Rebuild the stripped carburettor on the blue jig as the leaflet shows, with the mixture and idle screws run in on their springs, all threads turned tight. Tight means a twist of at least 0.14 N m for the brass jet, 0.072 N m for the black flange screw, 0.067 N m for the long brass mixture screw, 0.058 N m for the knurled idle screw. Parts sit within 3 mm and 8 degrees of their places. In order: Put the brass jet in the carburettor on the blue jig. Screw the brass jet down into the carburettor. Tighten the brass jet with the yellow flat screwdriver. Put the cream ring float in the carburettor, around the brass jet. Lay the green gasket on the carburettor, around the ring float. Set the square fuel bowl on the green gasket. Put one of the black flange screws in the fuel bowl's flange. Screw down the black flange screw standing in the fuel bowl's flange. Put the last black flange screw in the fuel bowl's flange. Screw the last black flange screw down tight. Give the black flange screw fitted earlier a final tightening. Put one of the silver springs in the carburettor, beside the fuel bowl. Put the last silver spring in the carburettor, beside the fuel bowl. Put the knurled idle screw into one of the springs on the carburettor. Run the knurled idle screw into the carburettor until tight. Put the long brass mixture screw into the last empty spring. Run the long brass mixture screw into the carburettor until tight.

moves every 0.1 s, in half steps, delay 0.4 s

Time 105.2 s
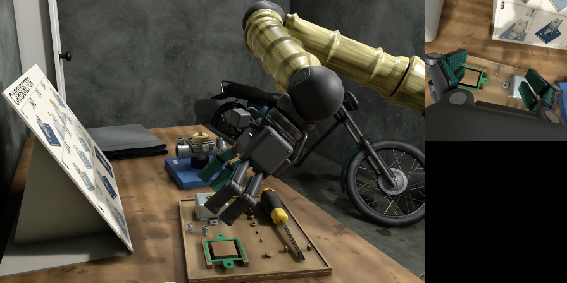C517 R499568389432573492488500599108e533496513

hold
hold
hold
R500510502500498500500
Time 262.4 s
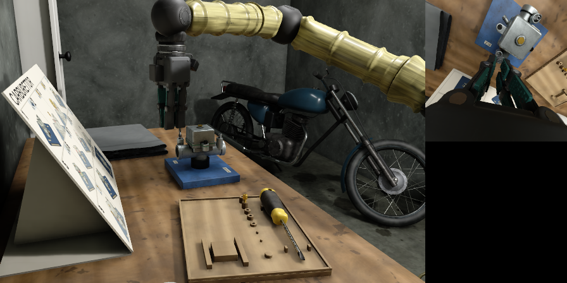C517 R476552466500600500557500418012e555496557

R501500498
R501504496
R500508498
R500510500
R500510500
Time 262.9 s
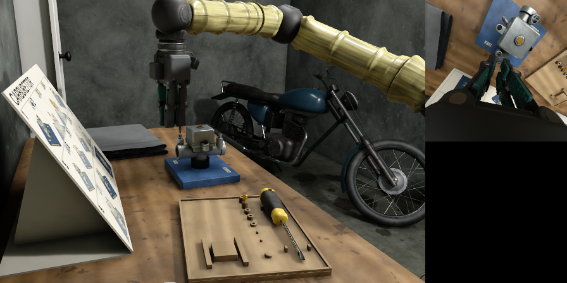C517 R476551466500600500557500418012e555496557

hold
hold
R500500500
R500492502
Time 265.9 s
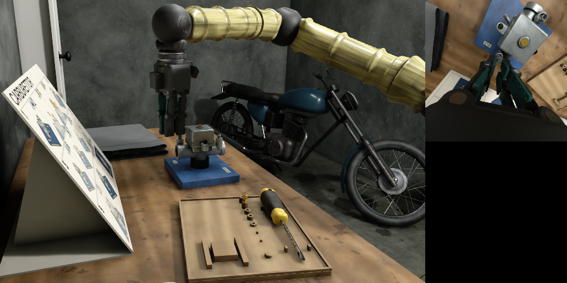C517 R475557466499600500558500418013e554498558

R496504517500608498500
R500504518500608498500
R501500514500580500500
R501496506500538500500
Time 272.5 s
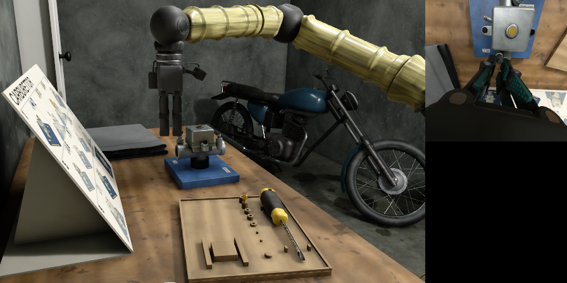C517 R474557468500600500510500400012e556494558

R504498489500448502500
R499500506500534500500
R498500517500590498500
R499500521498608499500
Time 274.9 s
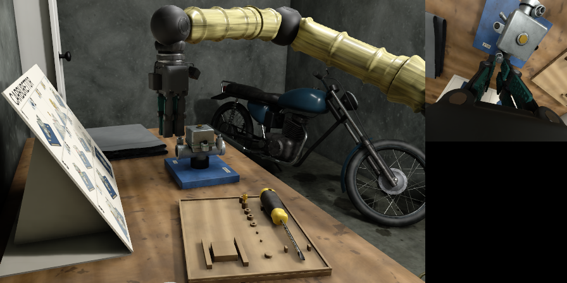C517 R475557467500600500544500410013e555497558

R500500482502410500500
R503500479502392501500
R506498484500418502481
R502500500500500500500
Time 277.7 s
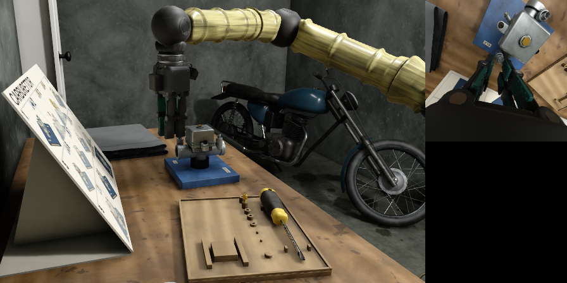C517 R475558466500600500557500418019e554498558

R498498519500606500500
R502498516500582500506
R500498500500500500500
R501498485502426500500
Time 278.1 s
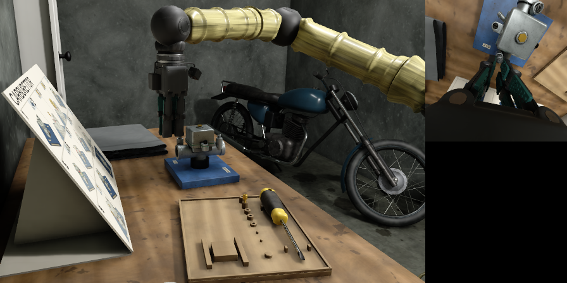C517 R475557467500600500535500406012e555497558

R503500479502396500500
R506500480502398500481
R502500493500464500500
R498500507500550500500
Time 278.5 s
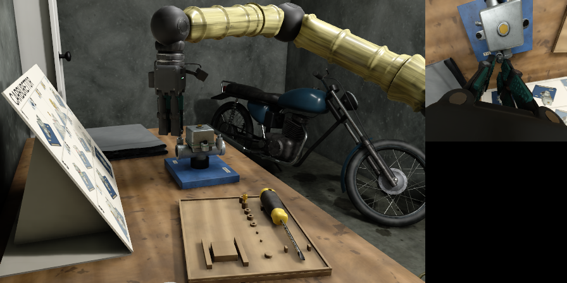C517 R474557470500600499490499401019e556494558

R496500517500598500500e510490506
R499500521500608500500
R501500514500568500506
R501500496500482500500
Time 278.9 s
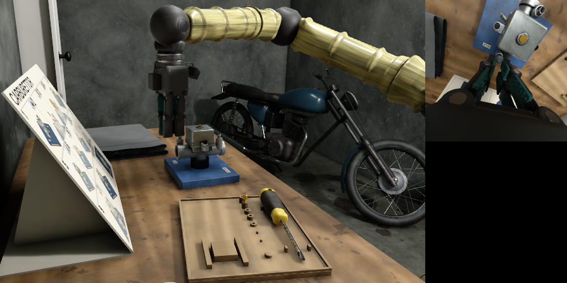C517 R475557466500600500546500411013e554497557

R500500484500416500500
R503500479502394501500
R506498482502408501481
R503498495500482500500
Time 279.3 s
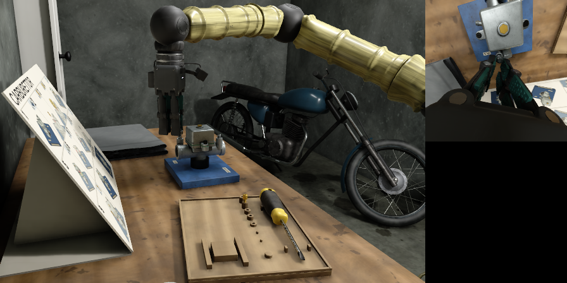C517 R474557470500600500482500402016e556495559

R496500511498562500500
R496500519500600500500
R499500521500608498506
R500500510500554500500
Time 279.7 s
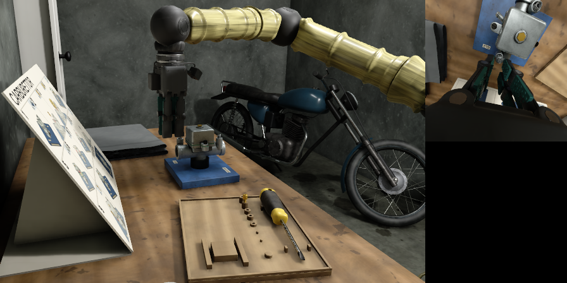C517 R475557467500600500540500408019e554498557

R501498494500464500500
R502500481502408500500
R503500479502394501500
R504498483500420502481
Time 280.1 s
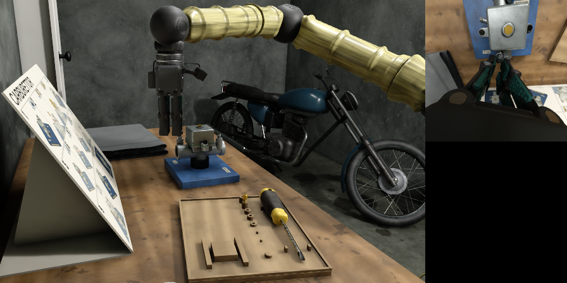C517 R474557470500600500487500401014e556495558

R502498500500500500500
R497500513500572498500
R496500519500602498500
R501500520500604500506e512488507
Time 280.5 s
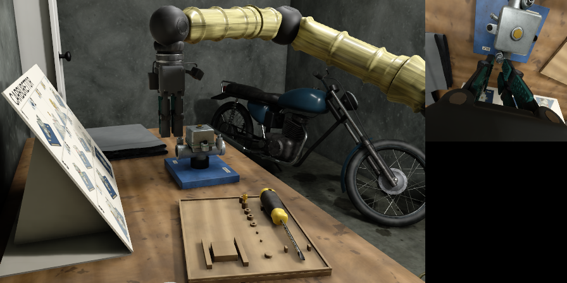C517 R475557467500600500536500407019e555497558

R501500506500536500500
R500498490500450500500
R502500481502404501500
R505498478502394501500
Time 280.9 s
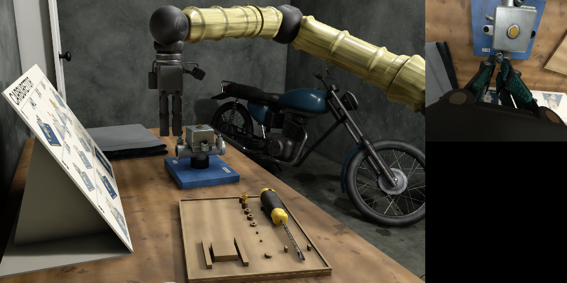C517 R474557469501600500504500400012e556495558

R505500486500434500481
R499500502500518500500
R495500515500582500500
R498498519500606500500
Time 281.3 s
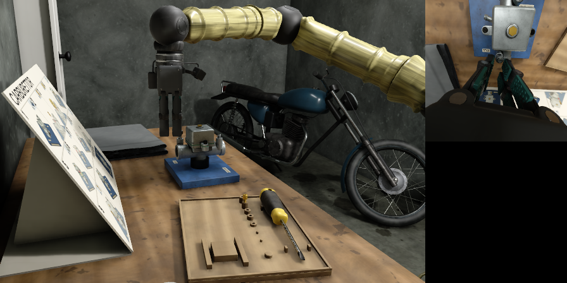C517 R474557468500600500520500402019e555497558

R500498518500594500506
R501498504500518500500
R499498488500438500500
R501500479502400500500
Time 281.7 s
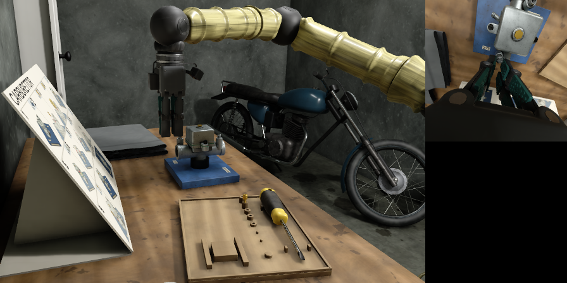C517 R474557468500600500520500402012e555496558

R505500478502394500481
R505500488500448500500
R499500506500536500500
R496500517500590500500
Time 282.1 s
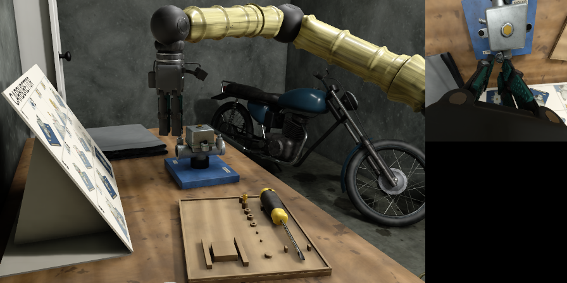C517 R474557469500600499504499400018e556495558

R499498521500606500500e512488507
R502498516500584500506
R502498500500502500500
R501498485500428500500
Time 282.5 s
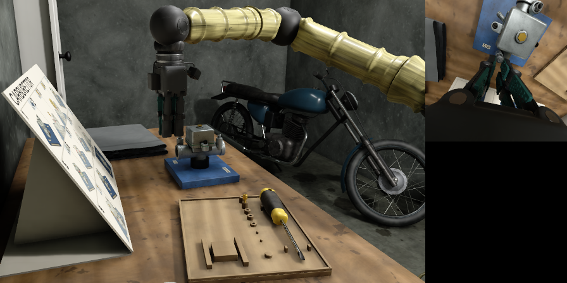C517 R475557467500600500535500406012e555497557

R501500479502398500500
R506500480502400501481
R504500493500464500500
R498500509500550500500
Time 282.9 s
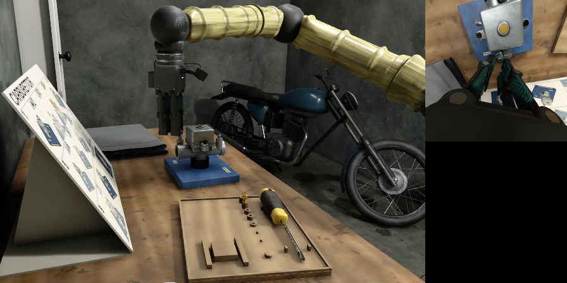C517 R474557470500600500490500400019e556495559

R496498517500598500500
R499498521500608500500
R501498514500570500506
R501498498500484500500
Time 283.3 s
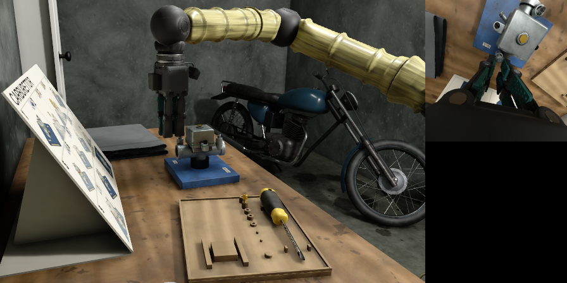C517 R475557466500600500546500411013e554498558

R500498484500418500500
R503500479502394500500
R506500482502406500481
R503500495500482500500
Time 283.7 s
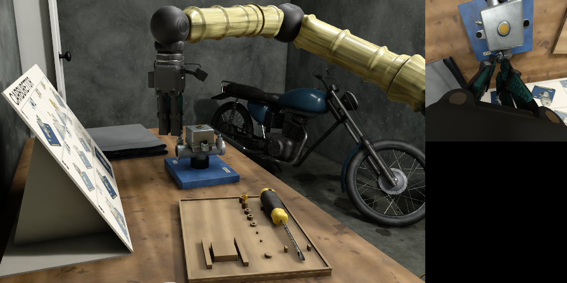C517 R474557470500600500485500401012e556494558

R496500511500562500500
R496498519500600500500
R499498521500608500506e514486509
R500498510500554500500
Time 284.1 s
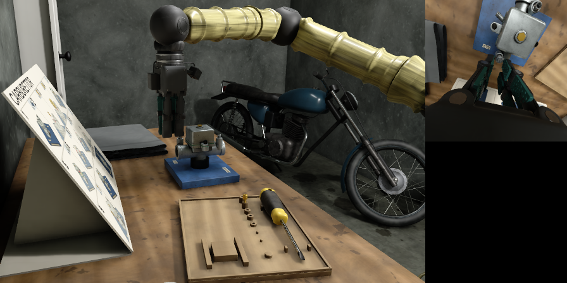C517 R475557467501600500540500408019e554498557

R501500494500466500500
R502500481502410500500
R503500479502394501500
R505500485500420502481
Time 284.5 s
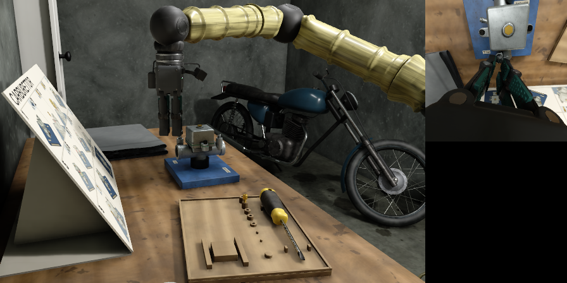C517 R474557470500600500488500401018e556495558

R502500500500500500500
R497498513500572498500
R496498517498602500500
R500498518498602500510
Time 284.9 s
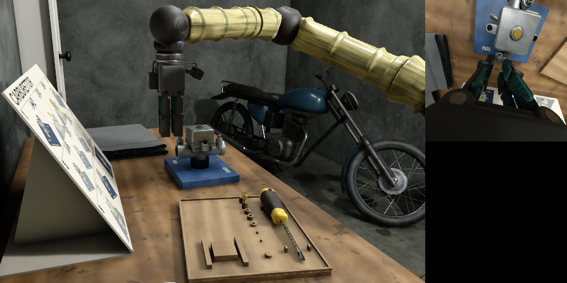C517 R474557468501600500526500403019e554497558

R499500506500536500506
R500500490502450500500
R501500479502402500500
R505500478502392501500
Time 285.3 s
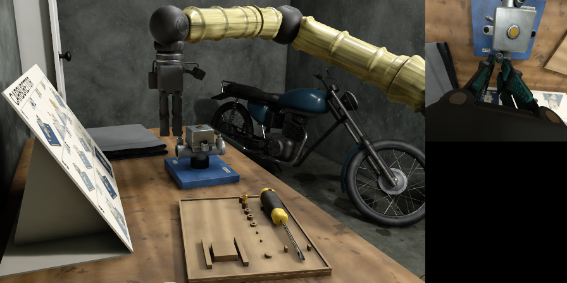C517 R474557469500600500504500400013e556496558

R505498488500432502481
R500500502500518500500
R495498515500582498500
R498498519498604499500e513490509
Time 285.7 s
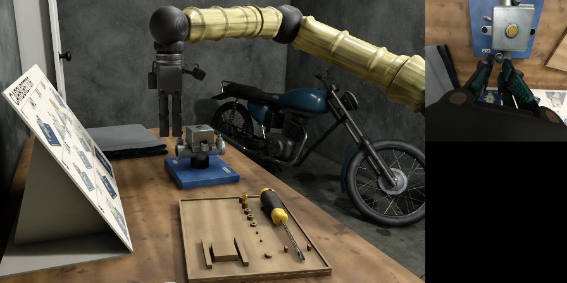C517 R474557468501600500520500402019e555496558

R500498518500594500506
R501498504500520500500
R501498487502438500500
R502500481502400500500
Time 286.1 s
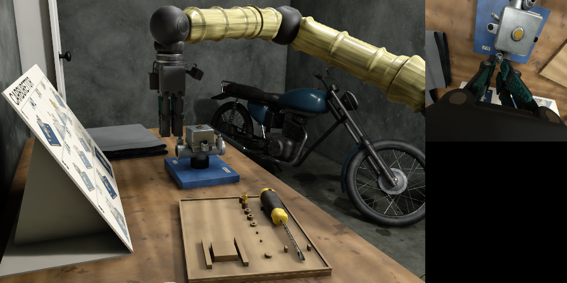C517 R475557467500600500529500404012e555496558

R505500478500392502500
R506500484500420502500
R504500493500464500500
hold
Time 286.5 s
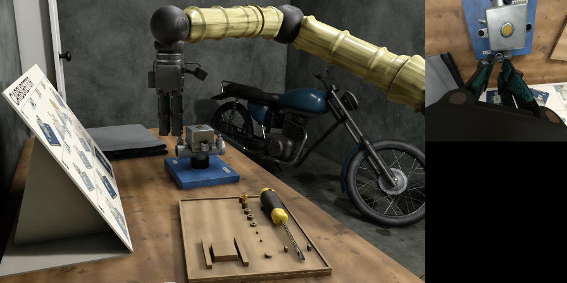C517 R474557469500600499495499400018e556496558

hold
R499498502500508500481
R496498507500546500500
R493498514500586500500
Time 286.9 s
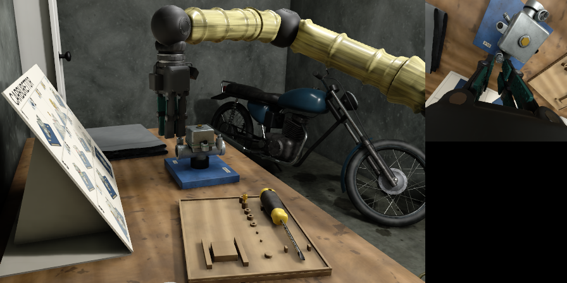C517 R475557466500600500556500417018e554499558

R496498519500604500500
R499498521500608500506
R500498510500552500500
R501498494502464500500
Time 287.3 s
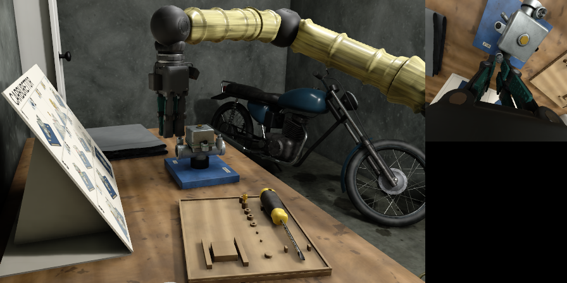C517 R475557466500600500552500414013e554498558

R502502481502408500500
R503502479502392500500
R505498485500420502481
R501498498500500500500e499506502
